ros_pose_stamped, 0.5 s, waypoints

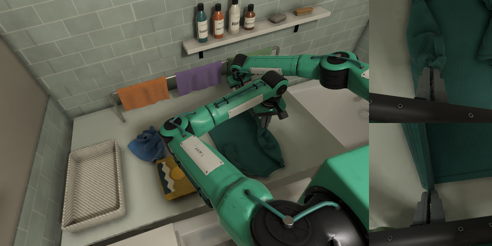R 830 -58 62, 27 -17 -95, 5 99 -16, 3. L 516 -17 128, -1 0 -100, 27 96 -1, 4. Base. Camera 32 381 820, 66 -10 -74, -28 -95 -13
right_pose: {position: {x: 0.8297, y: -0.0579, z: 0.0621}, orientation: {x: 0.013, y: 0.987, z: -0.082, w: 0.137}}
right_gripper: {position: 0.0034}
left_pose: {position: {x: 0.5161, y: -0.0170, z: 0.1284}, orientation: {x: -0.135, y: -0.991, z: 0.003, w: 0.003}}
left_gripper: {position: 0.0037}
base: {forward: 0.0000, left: 0.0000, turn_left: 0.000}

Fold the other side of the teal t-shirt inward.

right_pose: {position: {x: 0.8305, y: -0.0424, z: 0.0468}, orientation: {x: 0.012, y: 0.986, z: -0.097, w: 0.137}}
right_gripper: {position: 0.0026}
left_pose: {position: {x: 0.5176, y: 0.0212, z: 0.0773}, orientation: {x: -0.225, y: -0.974, z: 0.004, w: 0.004}}
left_gripper: {position: 0.0004}
